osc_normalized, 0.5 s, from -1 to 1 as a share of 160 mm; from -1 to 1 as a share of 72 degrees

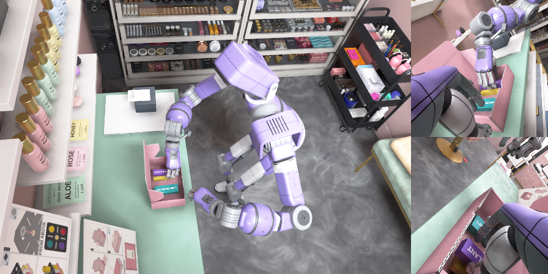R 463 75 873, 23 -1 -97, 6 100 0, 34, tips 15 22 124, 21 71 125, 4 71 125, -12 72 122. L 389 286 979, 12 -23 -97, -46 85 -26, 30, tips 15 -25 124, 21 -69 125, 4 -70 125, -13 -70 122. Base. Camera 593 701 2180, -22 -49 -84, -96 28 8

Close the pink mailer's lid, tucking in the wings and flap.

[-0.358, -0.158, 0.357, 0.000, 0.000, 0.000, 0.28, 0.000, 0.000, 0.000, 0.000, 0.000, 0.000, 0.000, 0.000, 0.000, 0.000, 0.000, 0.000, 0.000, 0.000, 0.000, 0.000, 0.000, 0.000, 0.37, 0.000, 0.000, 0.000, 0.000, 0.000, 0.000, 0.000, 0.000, 0.000, 0.000, 0.000, 0.000, 0.000, 0.000, 0.000]
